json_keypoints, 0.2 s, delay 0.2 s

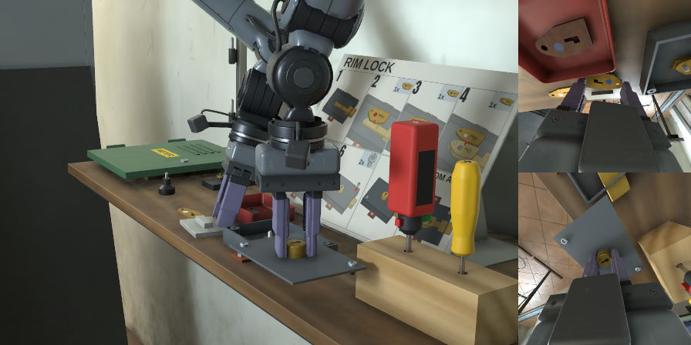R 367 -139 71, 0 0 -100, 93 -37 0, 25. L 420 160 20, -32 3 -95, -38 -92 10, 64. Base. Camera -102 -873 367, 48 85 -23, 87 -49 1
{"right": {"points": [367.0, -139.0, 190.6, 346.4, -130.7, 70.5, 388.1, -147.4, 70.6]}, "left": {"points": [459.0, 156.3, 133.7, 404.4, 121.0, 24.4, 435.9, 198.4, 16.0]}, "base": [0.0, 0.0, 0.000]}

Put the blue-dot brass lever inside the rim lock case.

{"right": {"points": [367.5, -139.0, 191.9, 358.1, -135.3, 71.9, 377.0, -142.8, 72.0]}, "left": {"points": [459.7, 155.8, 136.2, 407.0, 125.2, 26.4, 434.8, 193.4, 19.0]}, "base": [-0.1, 0.1, 0.000]}
